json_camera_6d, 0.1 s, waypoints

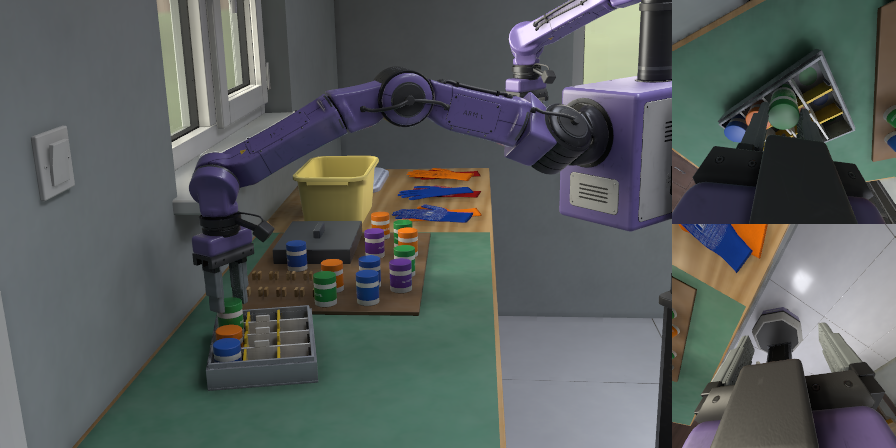R 466 -236 2047, 5 96 28, 83 -20 53, 94. L -183 130 1419, 6 96 27, 65 -24 72, 42. Base. Camera 604, -5 -96 -28
{"right": {"position": [0.466, -0.236, 2.047], "rotation": [-0.562, -0.202, 0.802, 0.825, -0.196, 0.529], "gripper": 0.094}, "left": {"position": [-0.183, 0.130, 1.419], "rotation": [-0.755, -0.136, 0.641, 0.653, -0.245, 0.717], "gripper": 0.042}, "base": [0.000, 0.000, 0.000]}

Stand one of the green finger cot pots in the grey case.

{"right": {"position": [0.466, -0.236, 2.047], "rotation": [-0.562, -0.202, 0.802, 0.825, -0.196, 0.530], "gripper": 0.094}, "left": {"position": [-0.181, 0.159, 1.427], "rotation": [-0.754, -0.140, 0.641, 0.654, -0.242, 0.717], "gripper": 0.052}, "base": [0.000, 0.000, 0.000]}
